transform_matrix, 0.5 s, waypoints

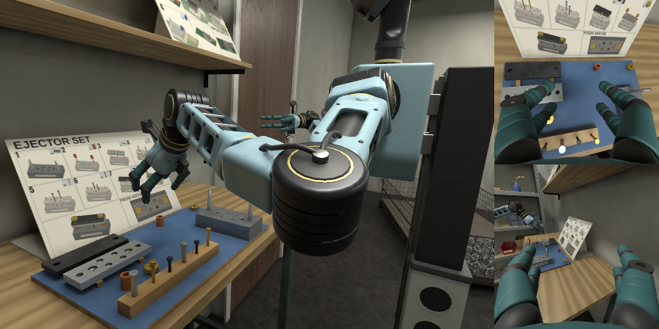R 473 -319 1157, 46 89 -7, 89 -46 2, 112, tips 19 -66 131, 19 66 131, -19 66 131, -19 -66 131. L 470 326 1040, 58 -21 -79, -13 -98 17, 62, tips 19 39 131, 19 -39 131, -19 -39 131, -19 39 131. Base. Camera 5 774 1226, 46 -87 -20, -88 -47 4
right matrix: 0.010 0.888 0.459 0.473 0.074 -0.458 0.886 -0.319 0.997 0.025 -0.071 1.157; gripper: 0.112; thumb: 0.019 -0.066 0.131; index: 0.019 0.066 0.131; middle: -0.019 0.066 0.131; ring: -0.019 -0.066 0.131
left matrix: 0.808 -0.126 0.576 0.470 -0.003 -0.978 -0.209 0.326 0.590 0.167 -0.790 1.040; gripper: 0.062; thumb: 0.019 0.039 0.131; index: 0.019 -0.039 0.131; middle: -0.019 -0.039 0.131; ring: -0.019 0.039 0.131
base: 0.000 0.000 0.000

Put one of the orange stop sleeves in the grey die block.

right matrix: 0.010 0.889 0.459 0.473 0.074 -0.458 0.886 -0.319 0.997 0.025 -0.070 1.157
left matrix: 0.920 0.225 0.321 0.440 0.212 -0.974 0.076 0.321 0.330 -0.002 -0.944 1.044
